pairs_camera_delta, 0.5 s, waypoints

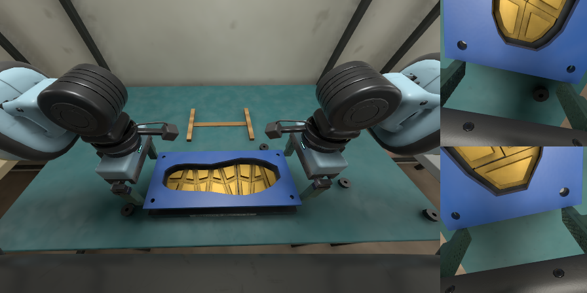R 186 63 361, 4 63 78, -2 -78 63, 110. L -177 71 354, -4 63 78, 3 78 -63, 110. Base. Head 0 52. Camera 394, 0 -62 -78

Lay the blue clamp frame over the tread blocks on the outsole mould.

R: position x=-7 y=+5 z=+6 rotation rx=-0.3 ry=-1.2 rz=+1.3 grip=+1 | L: position x=+9 y=+5 z=+7 rotation rx=+0.2 ry=+1.5 rz=-1.0 | base forward=+0 left=+0 turn_left=+0.0 | head pan=+0.4 tilt=-0.1
